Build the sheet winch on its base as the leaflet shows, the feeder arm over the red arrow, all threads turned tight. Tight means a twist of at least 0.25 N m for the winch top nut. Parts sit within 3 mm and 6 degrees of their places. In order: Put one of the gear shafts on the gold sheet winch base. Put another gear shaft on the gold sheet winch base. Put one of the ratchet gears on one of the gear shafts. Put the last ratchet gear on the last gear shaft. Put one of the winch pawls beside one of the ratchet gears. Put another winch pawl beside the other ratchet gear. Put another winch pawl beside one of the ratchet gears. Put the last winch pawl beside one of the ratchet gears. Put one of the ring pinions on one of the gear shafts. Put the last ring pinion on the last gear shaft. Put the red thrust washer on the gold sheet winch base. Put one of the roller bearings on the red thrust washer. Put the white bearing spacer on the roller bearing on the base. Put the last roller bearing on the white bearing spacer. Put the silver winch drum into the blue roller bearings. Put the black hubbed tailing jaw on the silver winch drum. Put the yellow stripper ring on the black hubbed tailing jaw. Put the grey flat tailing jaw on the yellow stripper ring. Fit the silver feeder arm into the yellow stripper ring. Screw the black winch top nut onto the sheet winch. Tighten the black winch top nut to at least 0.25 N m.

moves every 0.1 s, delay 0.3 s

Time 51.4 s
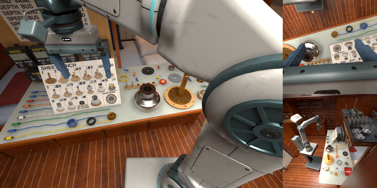C547 R463557320500600499400500499110e532521270 E499547

hold
B502500495
B507500484
B513500466
R501500503 B519499450
B524499437
B527498430
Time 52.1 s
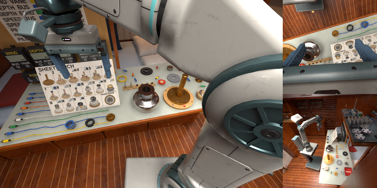C547 R463557320501600500400501499110e532521269 E499547

R501500501 B529498427
B529498427
B527498434
B523499442
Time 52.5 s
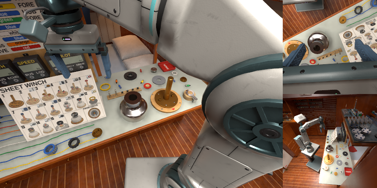C547 R463557320501600499400501499110e531521268 E499547

B518499455
R500500498 B512499470
B505499486
R499500498 B502500504
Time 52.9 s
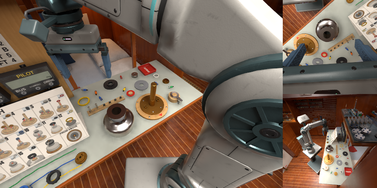C547 R463557320500600499400500499110e531521268 E499547

B504500520
B509500534
R500500501 B513500546
B516500557
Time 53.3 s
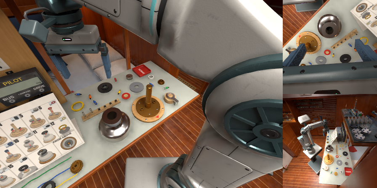C547 R463557320500600499400500499110e532521270 E499547

R499500498 B518501567
B520501575
B521501579
B522501580
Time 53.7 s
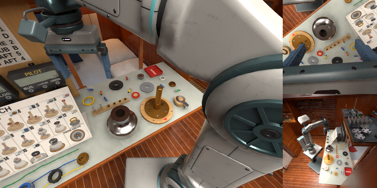C547 R463557320500600499400500499110e532521269 E499547

B522501580
B521501577
B519501571
B516501561
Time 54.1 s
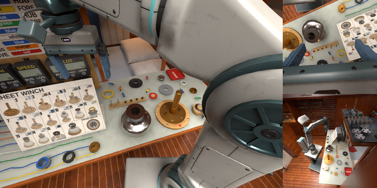C547 R462557319501600499400500499110e532521269 E499547

B513501549
B510501536
R501500501 B506500521
hold
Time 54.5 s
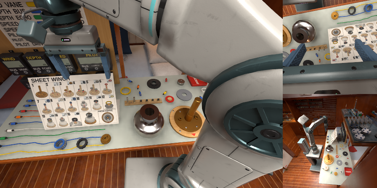C547 R462557319501600499400501499110e532521269 E499547

hold
R515509505497500500460 B500500500
R529519511494500500460
R538527517492500500460
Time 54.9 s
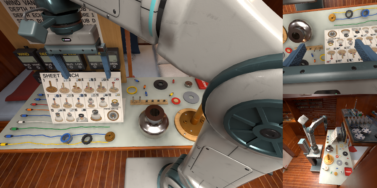C547 R463557320501600499400501499110e532521270 E499547

R536531519492500500460
R531536523491500500465
R526538527491500500500
R521540530491500500500
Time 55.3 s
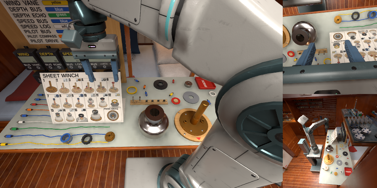C547 R474566325500600491400500498051e535521268 E499547

R515541531491500499500
R512542531492499499500
R511542531492499500500
R511542531492500500500
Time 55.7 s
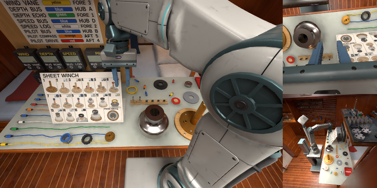C547 R485582336500597477400500498031e533521273 E499547

R511542532492500500500
R511542532492500500500
R511541531492500500500
R511541531492500500500
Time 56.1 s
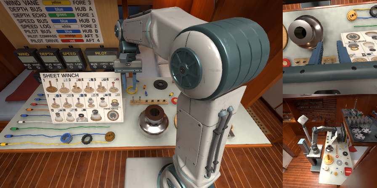C547 R489600349501594466400500498031e526524289 E499547

R511542532492500500500
R512542532492500499500
R512541531492500499500
R510540529492500500500
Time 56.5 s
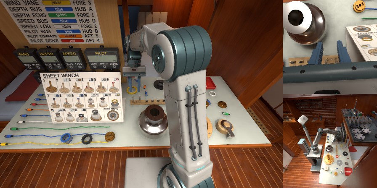C547 R494617362501589454400500498031e521533308 E499547

R509538526493500500500
R506534517496500500500
R503527508
R501515502500500500500
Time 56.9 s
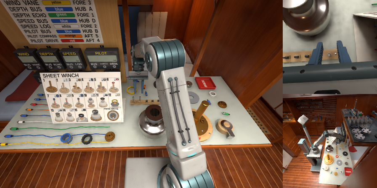C547 R498634375501582443400500498031e518547328 E499547

hold
hold
hold
hold
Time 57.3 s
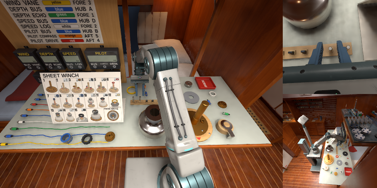C547 R500644378502581441400500498031e517556336 E499547

hold
R500509500
R501519501
R501523501
R500520500
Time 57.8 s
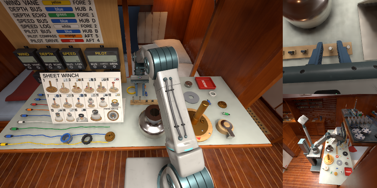C547 R500644378502581441400500498031e517556336 E499547

R500511499
R500504500
hold
hold
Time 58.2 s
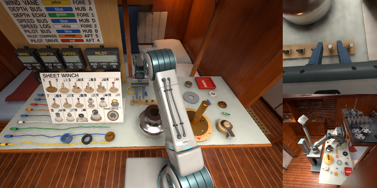C547 R500652378502581441400500498031e517559338 E499547

R500500500500500500470
hold
hold
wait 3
R500498500
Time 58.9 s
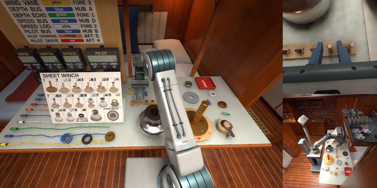C547 R500653378502581441400500498031e517560339 E499547

R500494500
R500488500
R501480499
R505475497
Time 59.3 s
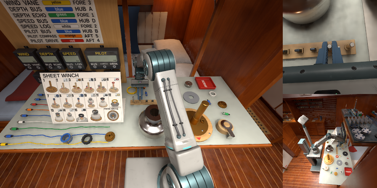C547 R500653378502581441400500498009e517560339 E499547

R519476488
R533482479
R542486474
R544489473
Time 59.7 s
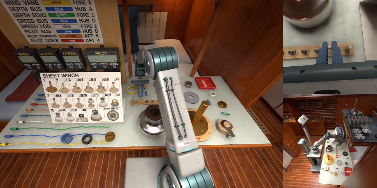C547 R501644377502581442400500498009e518556336 E499547

R545491473
R545492473
R545494473
R545497472
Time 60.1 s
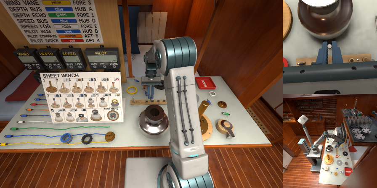C547 R518639367501581441400500498009e525545327 E499547

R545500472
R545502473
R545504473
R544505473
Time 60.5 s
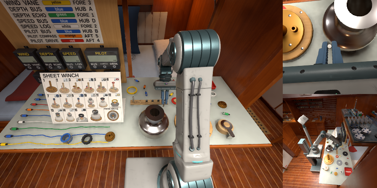C547 R537637355501581441400500498009e533537319 E499547

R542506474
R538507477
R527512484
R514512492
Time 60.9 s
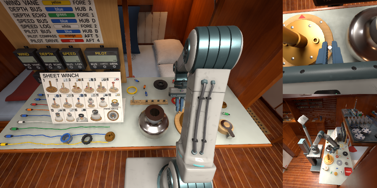C547 R556639343501581441400500498008e539534313 E499547

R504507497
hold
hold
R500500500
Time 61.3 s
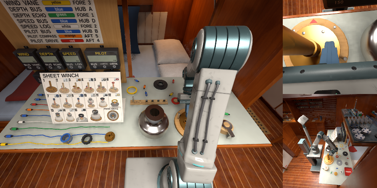C547 R565643338501581441400500498000e543533312 E499547

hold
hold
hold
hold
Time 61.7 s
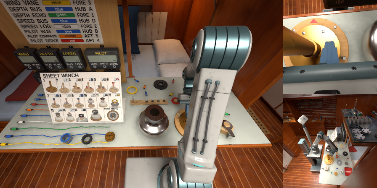C547 R565643338501581441400500498000e543533312 E499547

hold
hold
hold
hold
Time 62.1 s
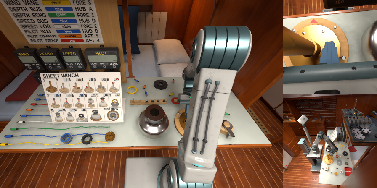C547 R565643337501581441400500498000e543533312 E499547

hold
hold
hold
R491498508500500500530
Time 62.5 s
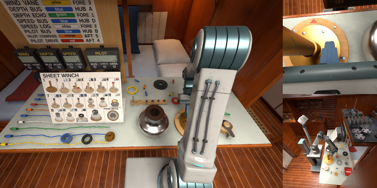C547 R565643338501581441400500498000e543533312 E499547

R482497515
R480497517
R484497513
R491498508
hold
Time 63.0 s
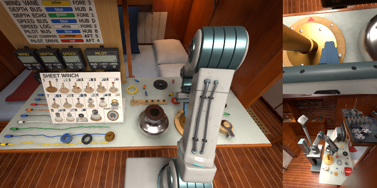C547 R562642341501581441400500498000e542534314 E499547

hold
hold
hold
hold
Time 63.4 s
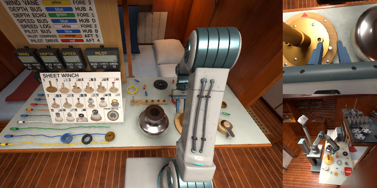C547 R557642344501581441400500498030e540535315 E499547

R500509499
R500518499
R500522500
R500519501
R500512500
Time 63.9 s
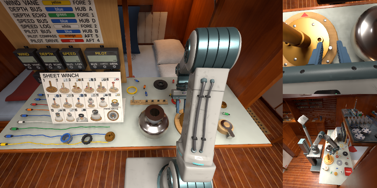C547 R558643344501581441400500498030e540535316 E499547

hold
hold
hold
R500500500500500500470
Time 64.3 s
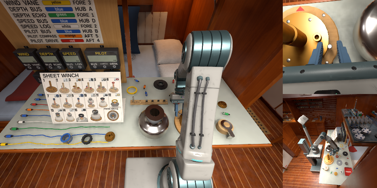C547 R558650344501581441400500498030e541538320 E499547

hold
hold
hold
R501493499
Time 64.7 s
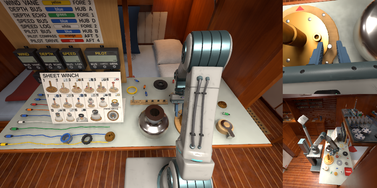C547 R558651344501581441400500498013e541538320 E499547

R503480497
R509474492
R518477484
R520490482
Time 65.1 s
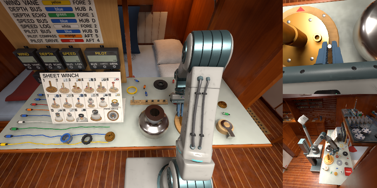C547 R558649344501581441400500498009e541538319 E499547

R515503487
R508509493
hold
hold
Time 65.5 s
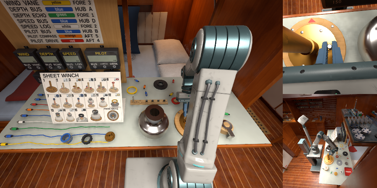C547 R564642338501581441400500498009e542533312 E499547

hold
R500502500
R500504499
R500505499
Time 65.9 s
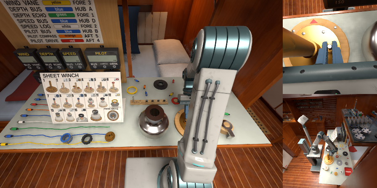C547 R566644337501581441400500498009e543533313 E499547

R500505500
R500506500
R500507499
R500506500
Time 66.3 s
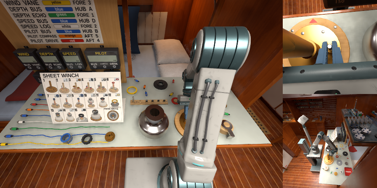C547 R566645337501581441400500498009e543534313 E499547

R500505500
hold
R500501500
hold
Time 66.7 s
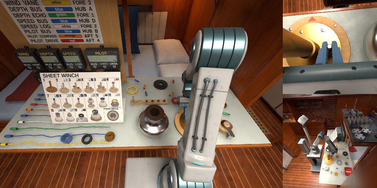C547 R566648337501581441400500498009e544535315 E499547

hold
R500501499500500500511
hold
hold
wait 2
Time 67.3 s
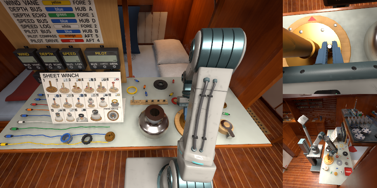C547 R566648337501581441400500498020e544535316 E499547

hold
R499488511
R496476522500501500500
R490472532500502500500
R483476537500503500500
R476482540500504500500
